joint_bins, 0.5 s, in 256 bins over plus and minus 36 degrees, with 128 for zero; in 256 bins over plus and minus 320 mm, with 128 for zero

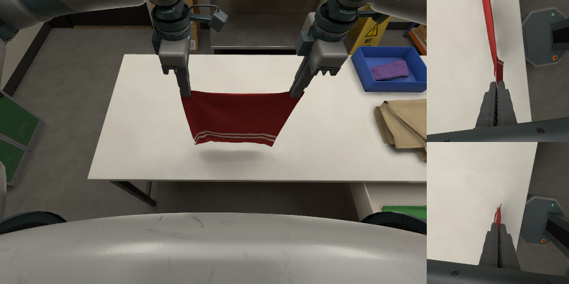R joints 86 48 -78 128 -86 99 -9, 478 -214 1150, 0 0 -100, -100 1 0, 2. L joints 88 27 -81 122 93 -98 3, 480 74 1149, 0 0 -100, -100 2 0, 2. Torso joints 854. Base. Head 0 63. Camera 121 1 1558, 45 0 -89, 0 -100 0

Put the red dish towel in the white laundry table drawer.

128 127 128 127 128 128 128 4 128 128 128 127 128 128 127 2 128 93 76 127 128 128
